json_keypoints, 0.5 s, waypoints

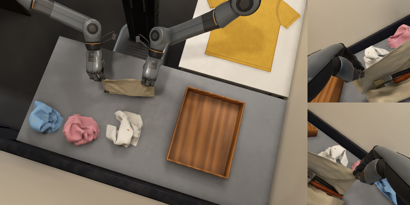R 485 26 169, 30 18 -94, 93 16 33, 0, tips 14 43 123, 23 46 123, 6 51 127, -13 48 121. L 444 215 158, 35 -11 -93, -93 -17 -33, 0, tips 17 -39 124, 24 -51 125, 6 -47 125, -13 -48 121. Base. Camera 721 349 1165, -19 -6 -98, -30 95 0
{"right": {"points": [448.5, 5.1, 281.7, 475.5, 24.6, 166.0, 494.1, 27.9, 172.6], "thumb": [13.6, 42.8, 122.7], "index": [23.4, 46.2, 123.5], "middle": [5.6, 51.4, 126.9], "ring": [-12.7, 48.1, 121.3]}, "left": {"points": [402.0, 228.5, 270.0, 435.2, 213.7, 155.2, 453.7, 217.2, 161.8], "thumb": [16.5, -38.5, 124.2], "index": [23.8, -50.9, 125.0], "middle": [5.6, -46.8, 124.6], "ring": [-12.6, -47.9, 121.0]}, "base": [0.0, 0.0, 0.000]}

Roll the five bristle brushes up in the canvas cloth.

{"right": {"points": [442.0, 4.1, 279.8, 470.1, 23.8, 164.4, 488.7, 27.1, 171.2], "thumb": [20.5, 67.0, 111.6], "index": [22.8, 32.4, 116.9], "middle": [5.6, 39.5, 120.3], "ring": [-12.2, 48.1, 121.3]}, "left": {"points": [395.0, 227.6, 267.6, 429.8, 213.3, 153.2, 448.2, 216.8, 160.1], "thumb": [20.5, -67.7, 111.0], "index": [21.8, -32.3, 116.2], "middle": [5.6, -39.5, 120.5], "ring": [-13.1, -48.3, 121.0]}, "base": [0.2, 0.0, 0.000]}
